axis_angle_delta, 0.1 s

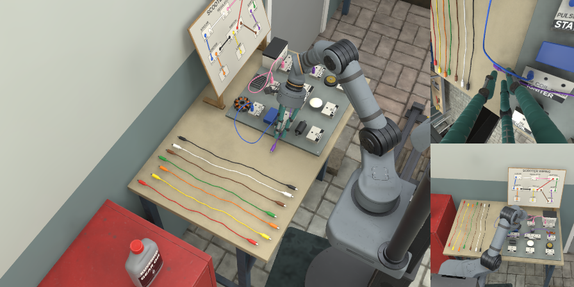R 484 -162 46, 3 46 -89, 84 -50 -23, 24. Base. Camera 2 911 1653, 34 -46 -82, -85 -52 -6

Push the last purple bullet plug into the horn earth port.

position: 0.0 0.5 -0.2; rotation: -0.57 -0.81 0.11 0.1
base: 0.0 0.0 0.0
